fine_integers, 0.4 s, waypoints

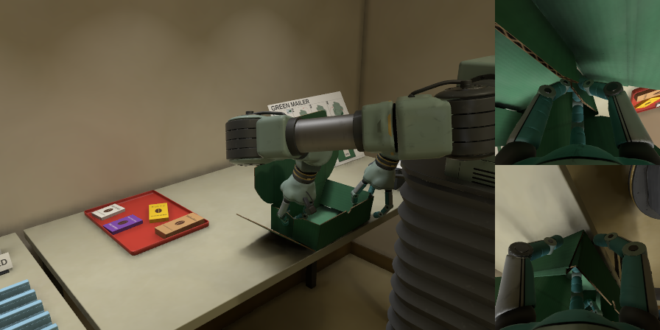R 426 -125 826, 32 1 -95, -48 86 -15, 48, tips 0 -33 146, 32 18 145, -24 12 147. L 515 114 831, 34 2 -94, -6 100 0, 0, tips 0 8 145, 2 -5 145, -8 -4 145. Base. Camera -221 874 1367, 72 -61 -33, -65 -76 -3
42625,-12520,82620,-7403,27251,-999,4834,0,-3317,14582,3160,1787,14537,-2414,1220,14716,51500,11367,83095,-847,27975,90,0,0,815,14482,177,-493,14480,-767,-389,14489,0,0,0

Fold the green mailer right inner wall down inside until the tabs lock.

42459,-12824,82293,-7425,27357,-1024,3334,0,-3291,14575,3144,1752,14583,-1250,719,14352,51244,11588,81681,-871,28086,176,2337,0,-1241,13197,-2255,1291,12208,1855,1102,12443,-20,6,-5
